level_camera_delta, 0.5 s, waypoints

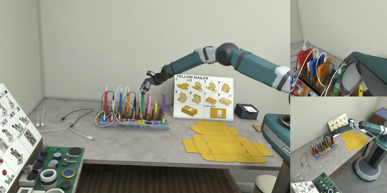R 25 512 1352, -47 88 -7, -18 -1 98, 2, tips 18 35 107, 18 59 108, 7 44 66. Base. Camera 707, 4 37 93, 100 -10 0

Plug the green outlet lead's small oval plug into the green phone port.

R505505535499506503498t500506497i501495498m500499499 B500500500
